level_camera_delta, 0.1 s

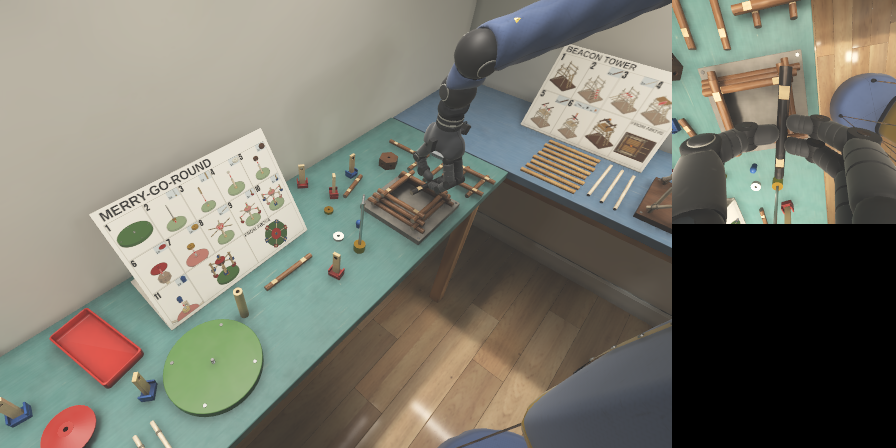R 267 654 776, -1 100 0, 55 1 -83, 7, tips 0 -17 159, 15 12 160, -15 12 160. Base. Camera 783, 1 72 69, 100 -1 0

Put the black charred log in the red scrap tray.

R498471497500541499493t500506497i500497498m500495498 B500500500
